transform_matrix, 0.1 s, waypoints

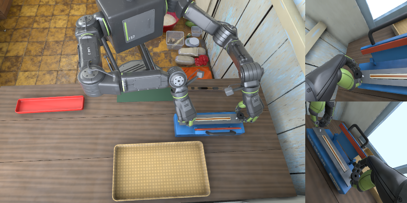R 570 -18 115, 0 0 -100, 100 -2 0, 21, tips 15 27 125, 24 63 125, 6 64 125, -10 42 56, -22 42 51. L 682 206 115, 0 0 -100, -100 -2 0, 21, tips 15 -27 124, 24 -63 126, 6 -63 125, -10 -42 56, -22 -42 51. Base. Camera 723 -276 869, -35 20 -92, 48 88 1
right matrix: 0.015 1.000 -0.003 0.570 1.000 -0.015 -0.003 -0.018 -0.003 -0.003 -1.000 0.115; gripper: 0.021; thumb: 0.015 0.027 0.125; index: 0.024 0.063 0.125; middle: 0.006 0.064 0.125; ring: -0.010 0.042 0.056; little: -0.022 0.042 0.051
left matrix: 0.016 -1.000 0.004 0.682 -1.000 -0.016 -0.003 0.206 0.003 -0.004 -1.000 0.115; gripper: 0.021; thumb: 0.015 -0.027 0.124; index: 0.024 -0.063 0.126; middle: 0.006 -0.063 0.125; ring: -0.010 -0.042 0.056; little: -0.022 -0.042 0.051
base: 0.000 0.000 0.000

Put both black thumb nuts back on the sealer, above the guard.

right matrix: 0.016 1.000 0.003 0.571 1.000 -0.016 -0.001 -0.016 -0.001 0.003 -1.000 0.094; gripper: 0.007; thumb: 0.017 0.048 0.118; index: 0.022 0.052 0.122; middle: 0.005 0.054 0.121; ring: -0.011 0.042 0.056
left matrix: 0.014 -1.000 0.006 0.683 -1.000 -0.015 -0.001 0.206 0.002 -0.006 -1.000 0.094; gripper: 0.007; thumb: 0.017 -0.048 0.118; index: 0.022 -0.050 0.122; middle: 0.006 -0.054 0.122
